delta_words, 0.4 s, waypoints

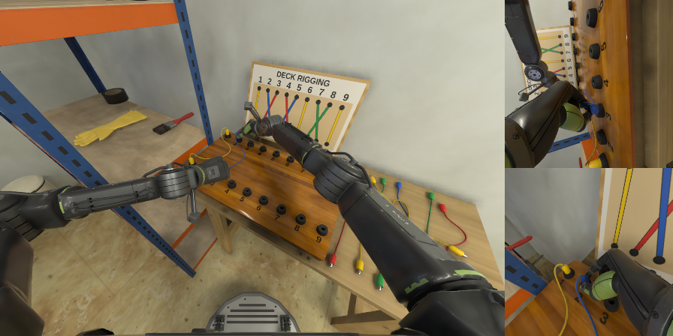R -55 446 637, -70 71 12, 20 3 98, 2, tips 19 35 124, 16 58 125, 7 45 62, -10 43 56, -22 42 51. L -126 449 408, -24 68 70, -94 1 -33, 0, tips 10 -46 120, 17 -49 122, 7 -45 63, -10 -43 56, -22 -42 51. Base. Head 0 46. Camera 526, 0 72 69, 100 0 0

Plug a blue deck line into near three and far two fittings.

R left 1 down 1 near 1 tipaway 0 close 2t503536482i508465480m500500500r500500500l500500500 L right 1 down 1 tipaway 0 open 15t505520505i497481503m500501512r500503510l501502508 B500500500
